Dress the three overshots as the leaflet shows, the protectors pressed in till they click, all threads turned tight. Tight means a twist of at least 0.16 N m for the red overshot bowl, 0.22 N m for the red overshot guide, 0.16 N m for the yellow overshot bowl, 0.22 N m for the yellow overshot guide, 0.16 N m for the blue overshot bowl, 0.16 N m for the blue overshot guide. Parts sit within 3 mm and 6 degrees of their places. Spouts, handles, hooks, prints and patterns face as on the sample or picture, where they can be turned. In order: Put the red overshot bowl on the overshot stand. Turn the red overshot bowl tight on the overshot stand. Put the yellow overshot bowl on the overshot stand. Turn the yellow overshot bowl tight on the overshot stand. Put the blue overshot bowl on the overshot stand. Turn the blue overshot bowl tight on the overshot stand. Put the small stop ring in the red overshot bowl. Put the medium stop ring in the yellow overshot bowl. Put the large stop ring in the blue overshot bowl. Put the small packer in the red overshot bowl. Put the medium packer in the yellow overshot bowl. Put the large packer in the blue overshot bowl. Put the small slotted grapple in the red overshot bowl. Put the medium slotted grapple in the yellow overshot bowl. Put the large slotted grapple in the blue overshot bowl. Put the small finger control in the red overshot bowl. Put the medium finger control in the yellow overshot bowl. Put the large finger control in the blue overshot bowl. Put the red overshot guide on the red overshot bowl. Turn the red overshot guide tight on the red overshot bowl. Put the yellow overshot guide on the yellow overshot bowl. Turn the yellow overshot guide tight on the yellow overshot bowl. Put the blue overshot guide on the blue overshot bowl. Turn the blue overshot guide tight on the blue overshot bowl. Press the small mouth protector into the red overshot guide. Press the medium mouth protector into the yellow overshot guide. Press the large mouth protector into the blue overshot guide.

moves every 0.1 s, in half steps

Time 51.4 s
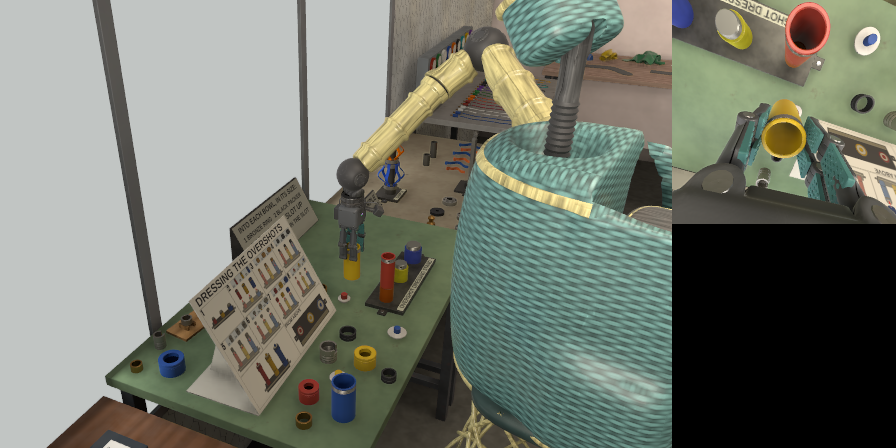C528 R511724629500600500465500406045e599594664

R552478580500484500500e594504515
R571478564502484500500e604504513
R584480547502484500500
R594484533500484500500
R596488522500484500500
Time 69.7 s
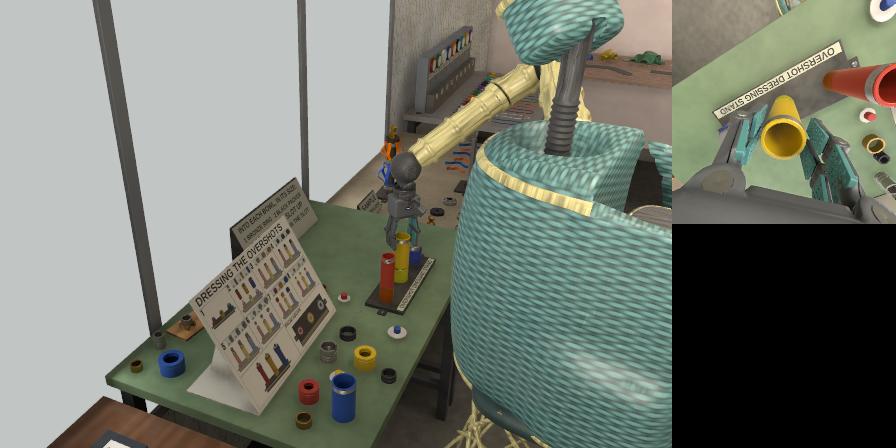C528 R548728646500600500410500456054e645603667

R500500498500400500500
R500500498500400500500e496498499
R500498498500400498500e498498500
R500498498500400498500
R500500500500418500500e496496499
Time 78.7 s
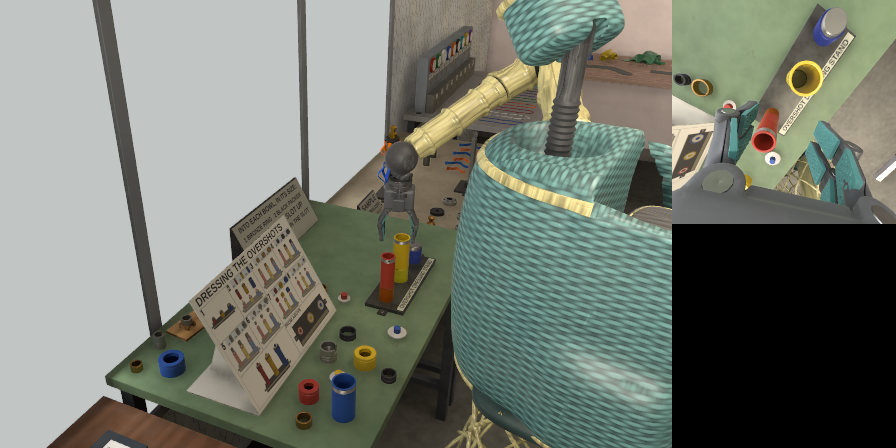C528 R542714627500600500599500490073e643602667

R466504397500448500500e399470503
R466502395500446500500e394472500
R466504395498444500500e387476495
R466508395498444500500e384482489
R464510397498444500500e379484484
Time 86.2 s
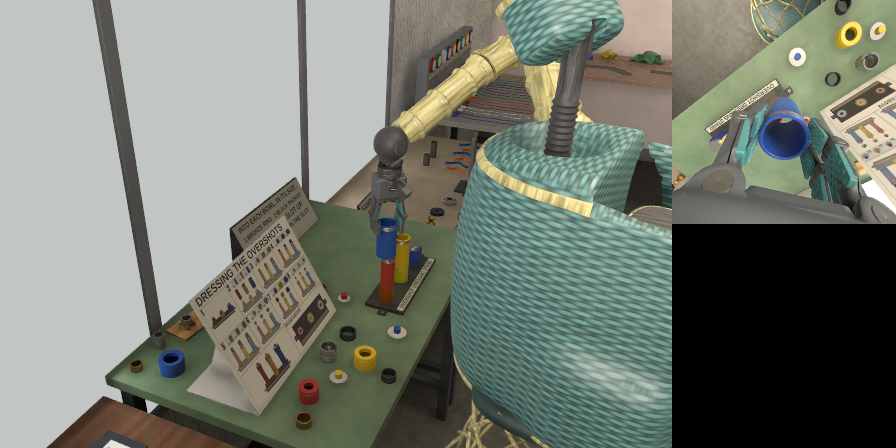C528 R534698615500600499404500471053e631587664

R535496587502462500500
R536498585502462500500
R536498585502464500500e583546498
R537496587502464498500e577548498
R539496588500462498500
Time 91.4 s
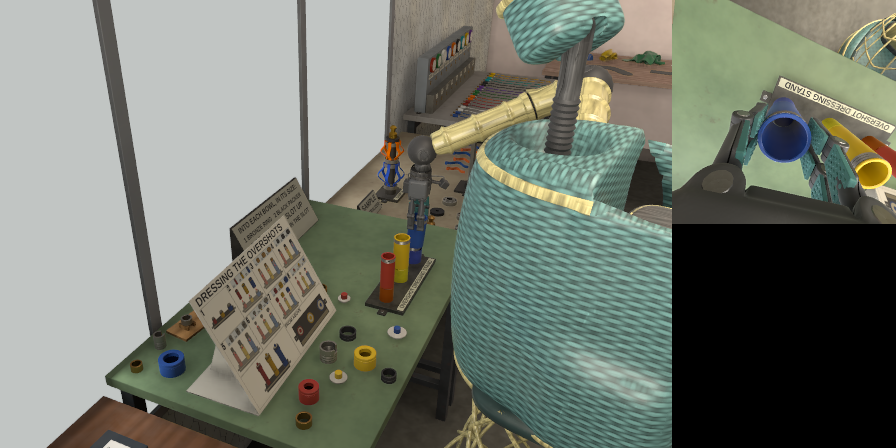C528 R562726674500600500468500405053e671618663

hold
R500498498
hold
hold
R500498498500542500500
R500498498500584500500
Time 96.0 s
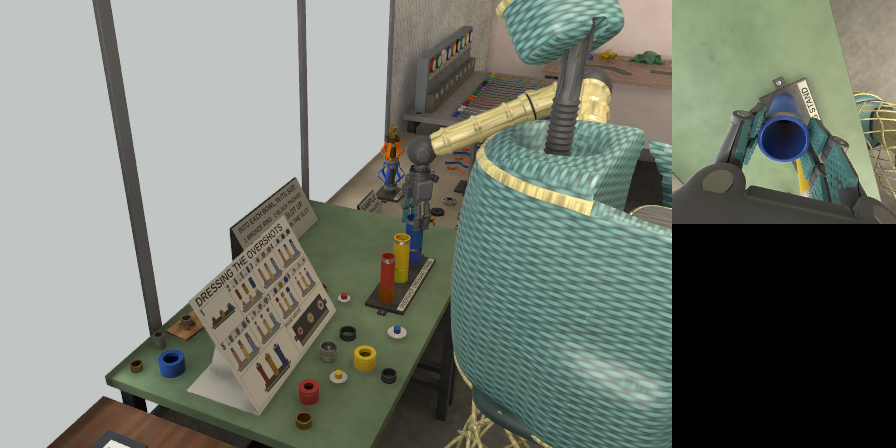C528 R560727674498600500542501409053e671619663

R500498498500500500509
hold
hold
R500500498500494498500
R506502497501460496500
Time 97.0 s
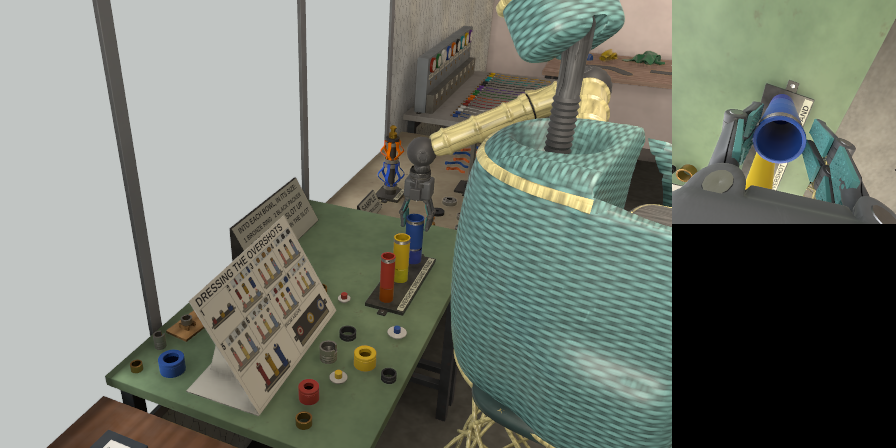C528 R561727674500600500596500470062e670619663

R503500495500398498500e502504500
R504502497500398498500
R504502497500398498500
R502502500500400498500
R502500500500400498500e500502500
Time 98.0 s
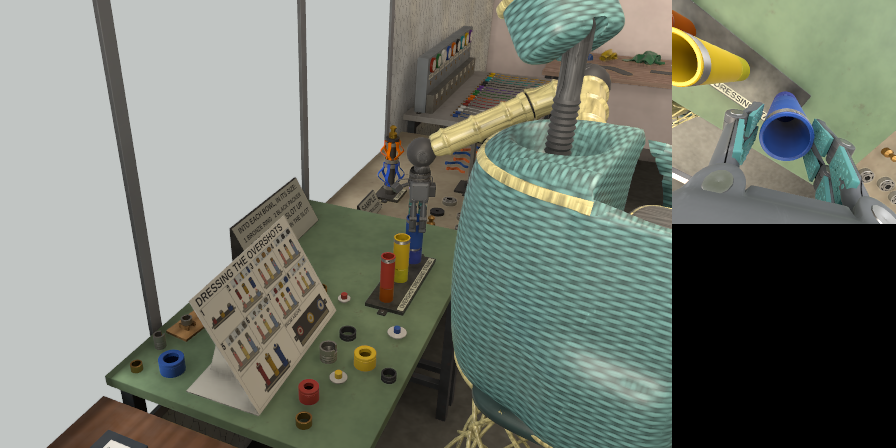C528 R561727674500600500498500600062e669617663

R500498498500400500500
R500498498498400500500e500500500
R500500498498398500500
R500500498500398500500e500502500
R501498496500400500500
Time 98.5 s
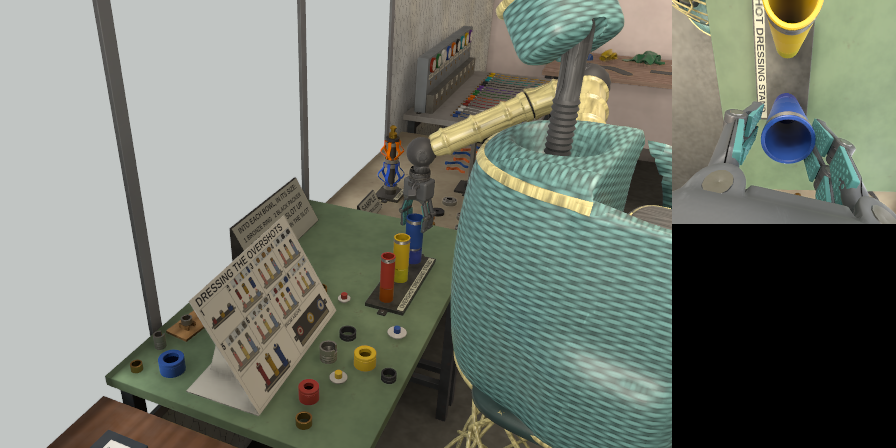C528 R561727674500600500418500557062e670617663

R501498496500400500500e504504499
R502498498500398498500
R502500498500398498500
R502500498500398500500e504502499
R501498496500400500500
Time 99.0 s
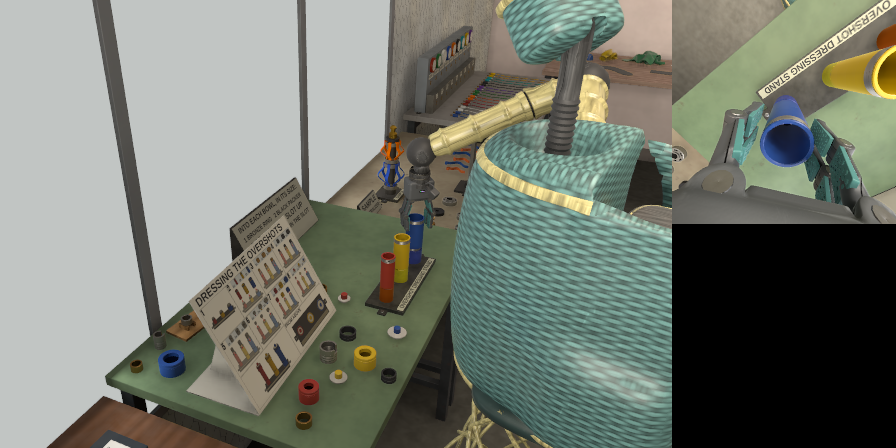C528 R561727674500600500406500467062e670617663

R502498498500400498500e500500500
R500498498500398498500
R498498498498398500500
R498498498498418500500
R500500498500458500500
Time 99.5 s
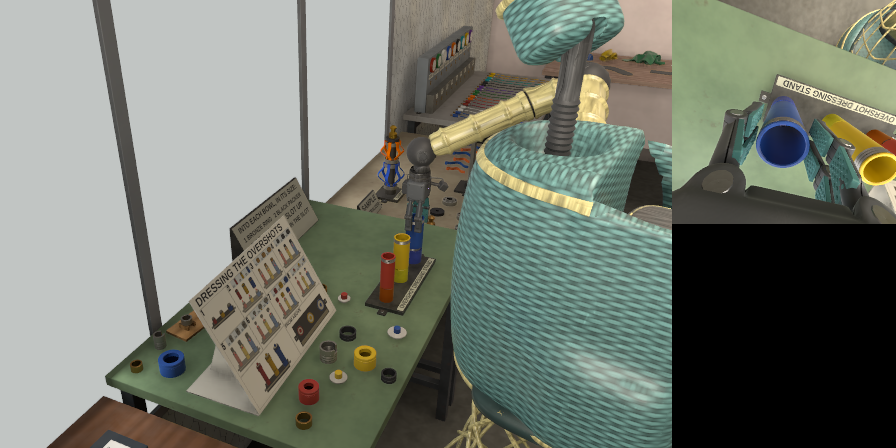C528 R561727674500600500466500406062e669616663

hold
hold
R500500498500500500482
hold
hold
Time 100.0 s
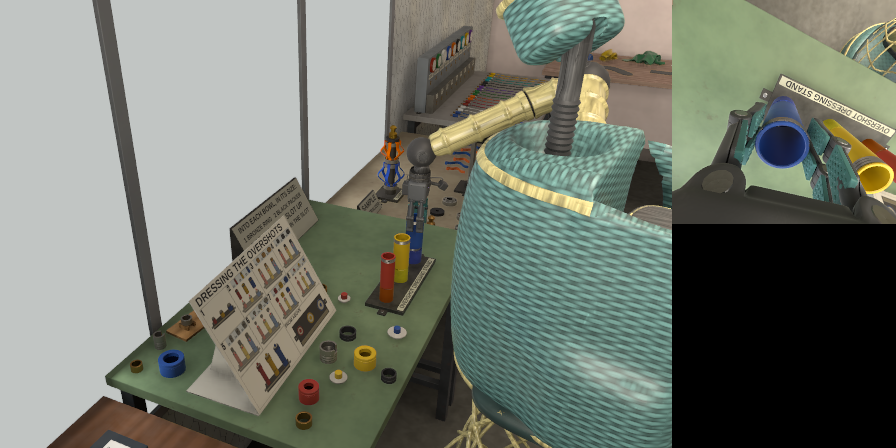C528 R561727674500600500472500404054e669616663

R502498498
R502498498500520500500e504508499
R500500498500558500500
R500500498500590500500e498502500
R500500500500600500500
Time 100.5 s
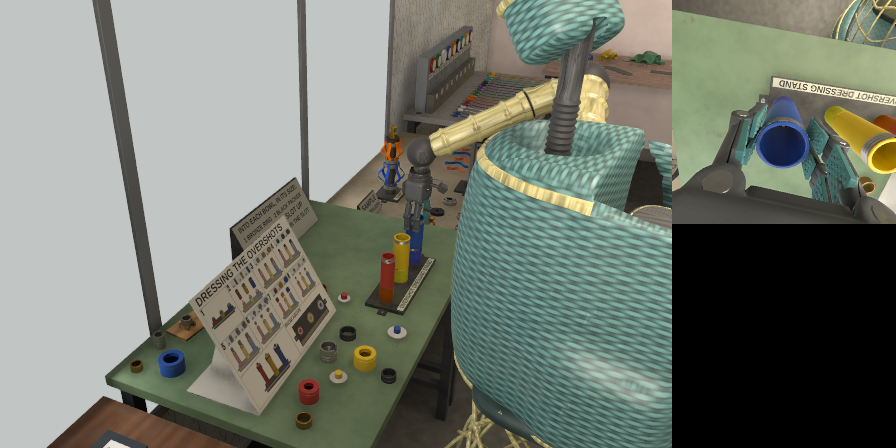C528 R561727673500600500439500421054e669617664

R502500502500602500500e506506499
R502500502500602500500
R505500503502604500500
R507500505502604500500e508508499
R507500505502602500500
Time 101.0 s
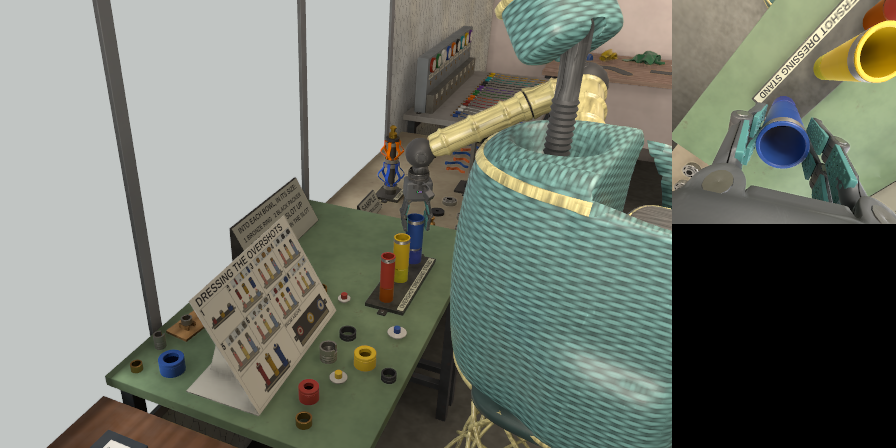C528 R560728673500600500400500503054e669617664

R509500504502602500500
R511500504502600498500
R513500504502578498500e508506499
R515500501502554498500e506508497
R515500501501540496500e504502499
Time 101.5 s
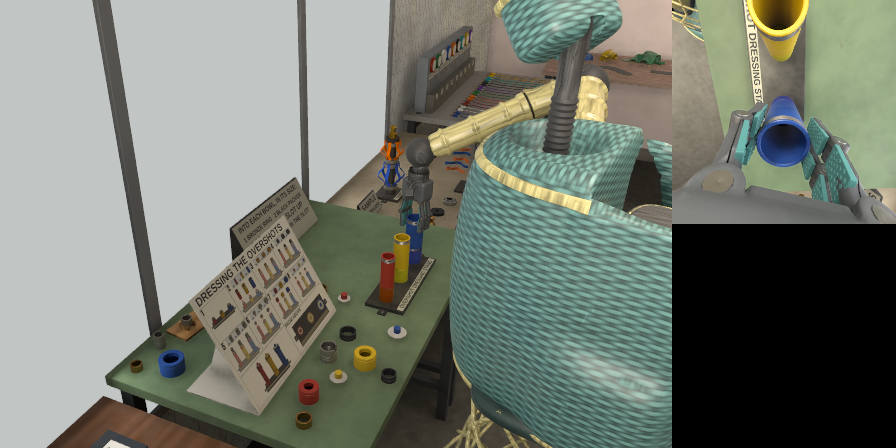C528 R560728673498600500430499571054e670618663

R515500501501536496500
R514500499501534496500
R514500499501536496500
R514500499499556496500
R514500499499582496500
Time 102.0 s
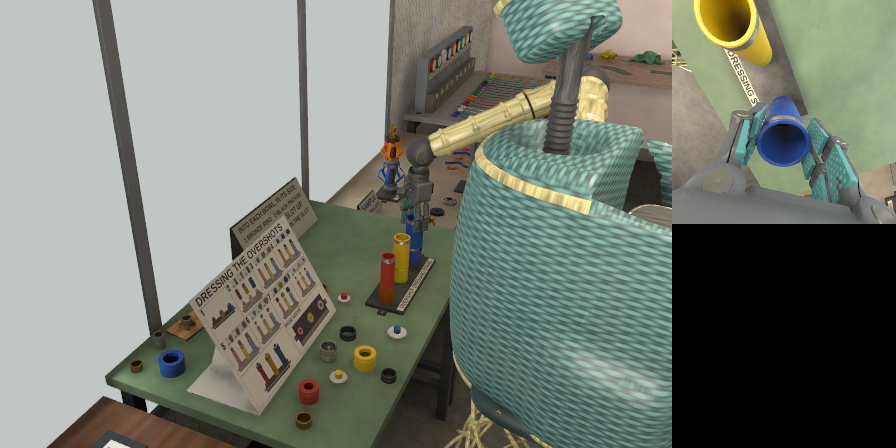C528 R559728674498600500461499592054e670618663

R516500499499596494500e500502500
R516500497499602494500e498504500
R513500495499604494500e496500501
R513500495499602496500e498500500
R511500494499600496500e498500500
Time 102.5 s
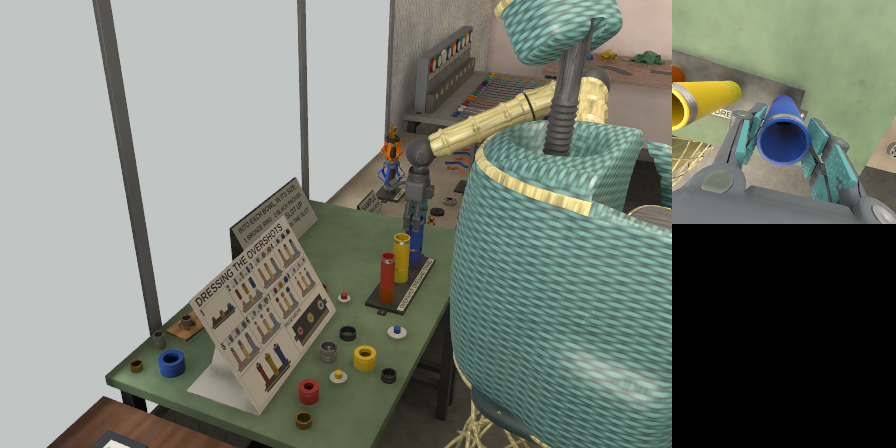C528 R560728674498600501550500587054e670618663

R511500494497602496500e496498501
R511500494497602496500e498502500
R511500494498602498500e502504500
R511500494498602498500e504504499
R511500494498602498500e504504499
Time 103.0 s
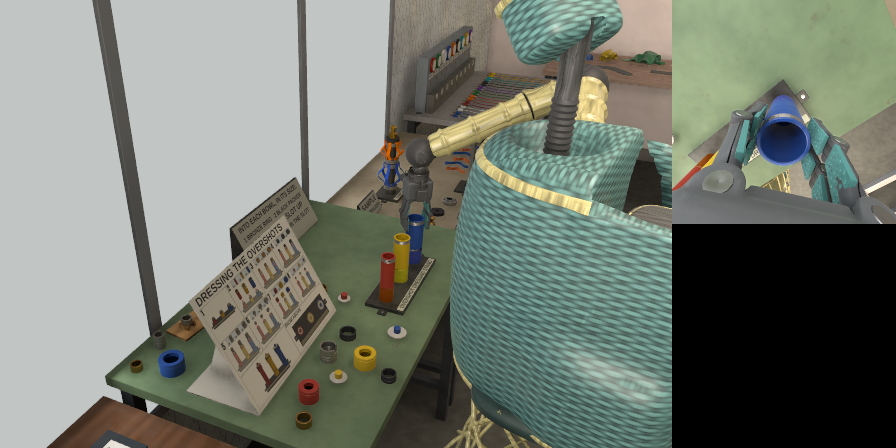C528 R560728674499600501599500511054e669618664

R509500492498602498500e506506499
R509500492500602500500
R509500492500602500500
R509500492500602500500
R507500493500598500500e506506499
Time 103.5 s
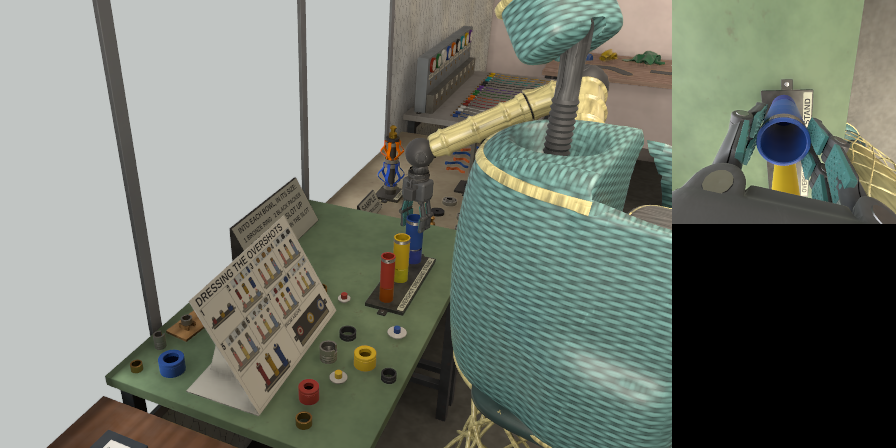C528 R560728674500600500567500426054e669618664

R507500495500564500500
R507500495500526500500
hold
hold
R502498498500500500500
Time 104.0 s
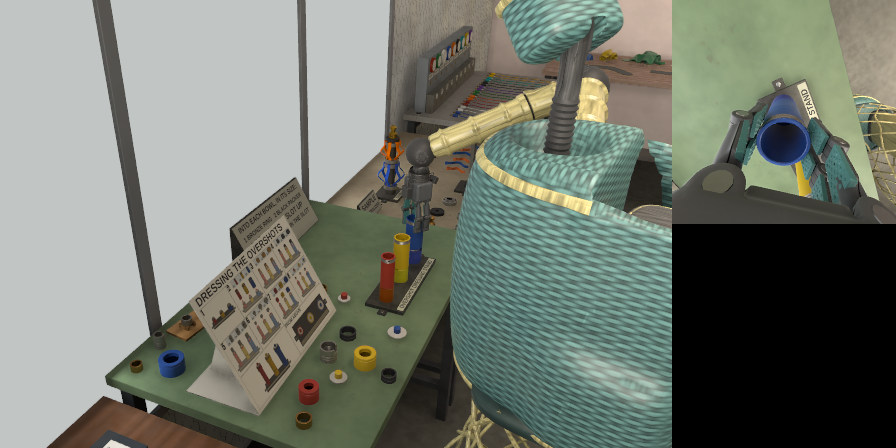C528 R560728674499600500543500410054e670619664

hold
hold
R502498498
R500498498
hold
hold
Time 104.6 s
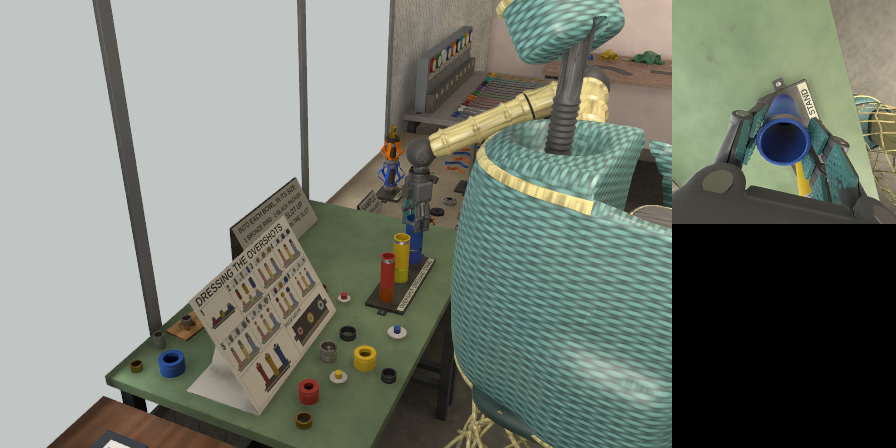C528 R560728674499600500543500410054e669619664

hold
hold
R500498498500500500510
R500498498500500500508
hold
hold
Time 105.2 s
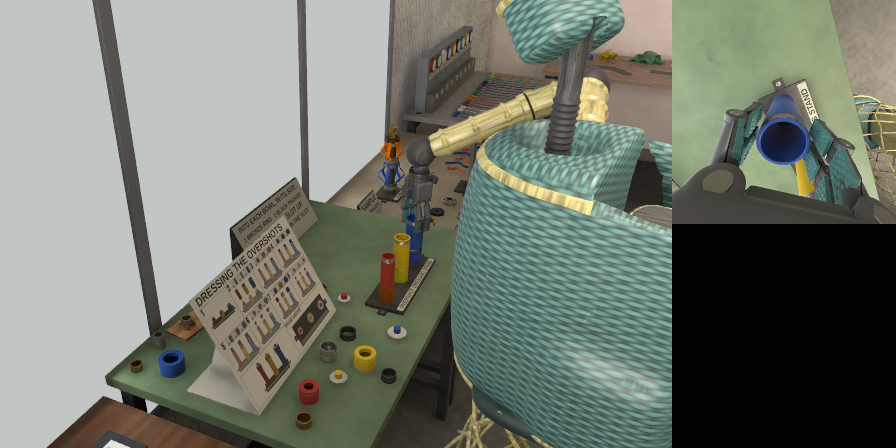C528 R560728674499600500543500410062e670619664

R502500498502476498500
R506500497502436498500
R505500495500410498500
R502498498500400500500e506506499
R500498498500398500500
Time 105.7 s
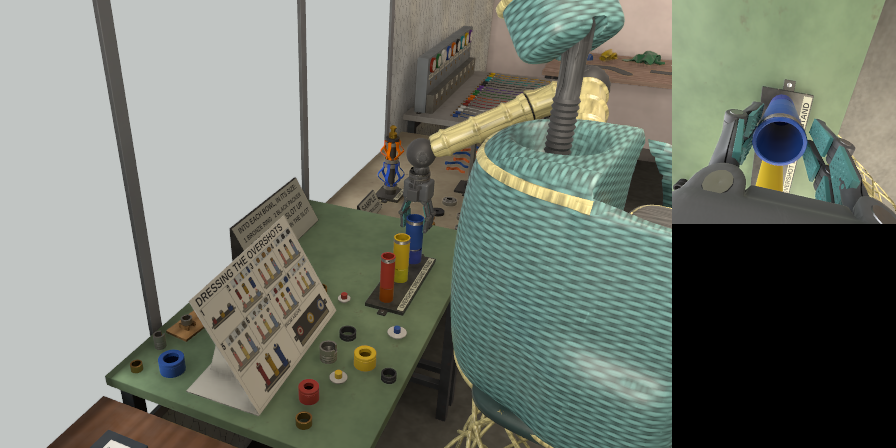C528 R561728674500600500590500457062e670619664

R500498498500398500500
R499500496500400498500
R499500496500400498500e496500501
R500498498500400498500
R500498500498398500500
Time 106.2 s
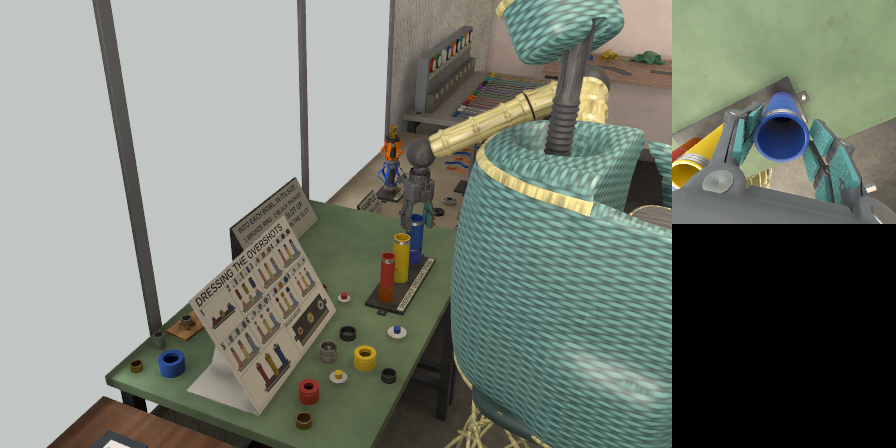C528 R561728674500600500588500548062e669618664

R498498500498398500500e498496500
R500500498500400500500
R500498498500400500500e500500500
R500498498500400500500
R500500498500398498500e500500502
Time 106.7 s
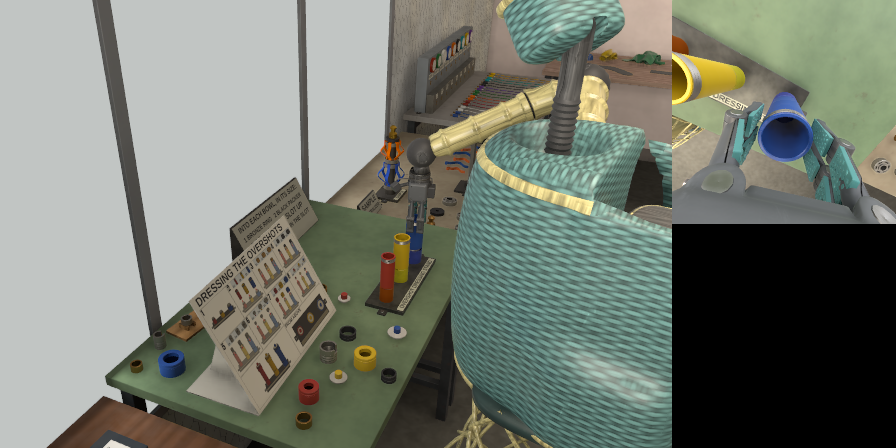C528 R561728674500600500513500599062e669617664

R500500498500398500500
R500500500500398500500
R500498498500398500500
R498498498500400500500e500502500
R498498498500400500500
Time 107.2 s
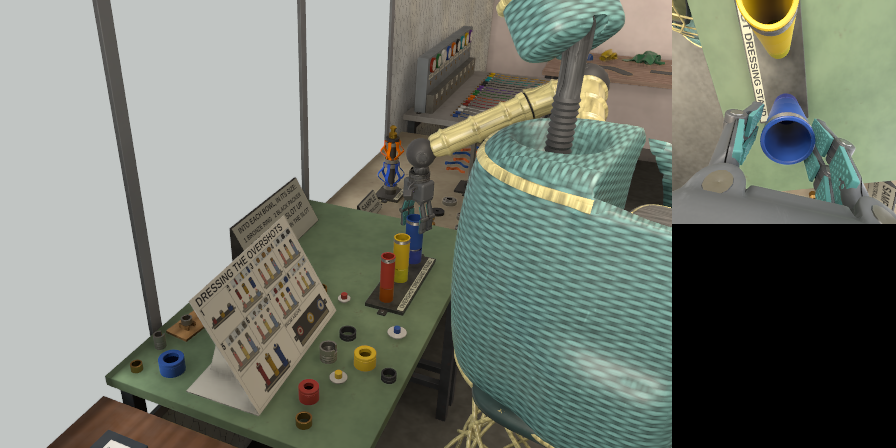C528 R561728674500600500427500569062e669617664

R500500500500398500500
R500498498500398500500
R500498498500400500500e502502500
R499498496500400500500
R502498498500398498500
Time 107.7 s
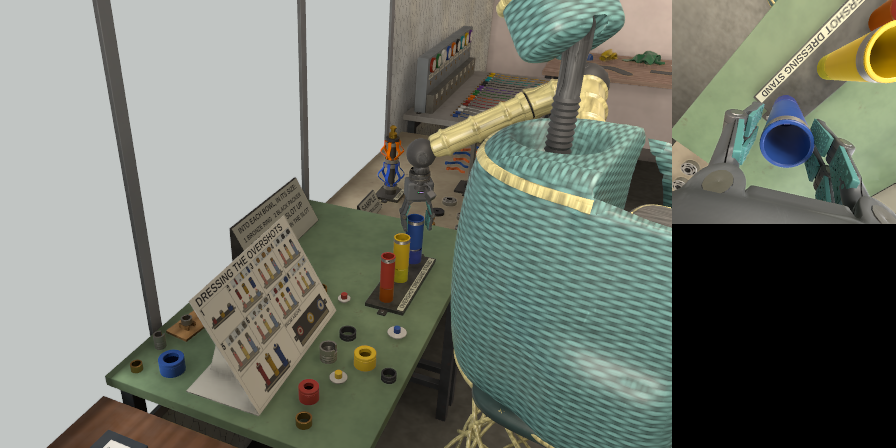C528 R561728674500600500402500482062e669617664

R500498500500398498500e498498500
R500500498498398500500
R500500498498400500500
R500498498500400500500e500500500
R498498498500408500500
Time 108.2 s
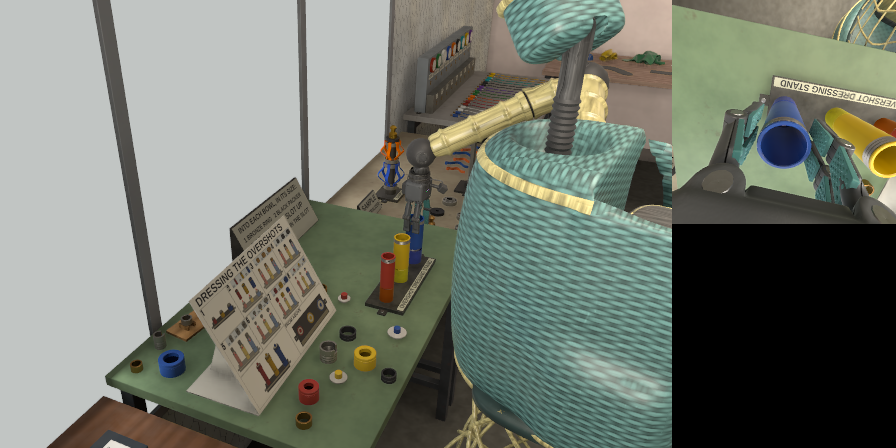C528 R561728674500600500457500410062e668616664

R500498498500444500500
hold
R500500498500498500500
R500500498500500500482
hold
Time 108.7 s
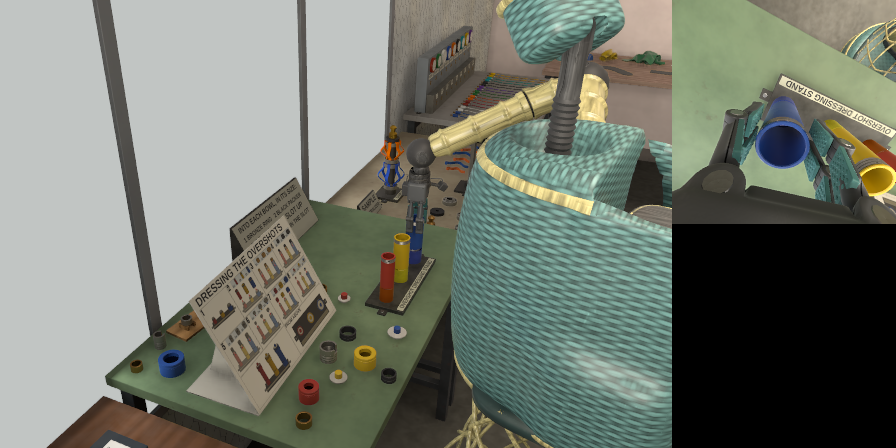C528 R561728674500600500472500404057e668616664

hold
hold
R500498498500510500500
R500498498500546500500
R500498498500582500500e500504500
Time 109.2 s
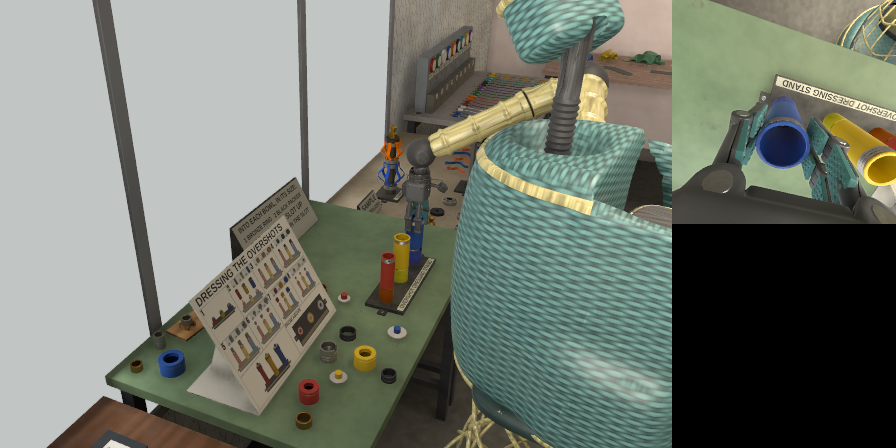C528 R561728674500600500451500413054e668616664

R500498500500598500500
R500498500500602500500
R500498502502602500500e500502500
R501498504502602500500
R503498504502602500500
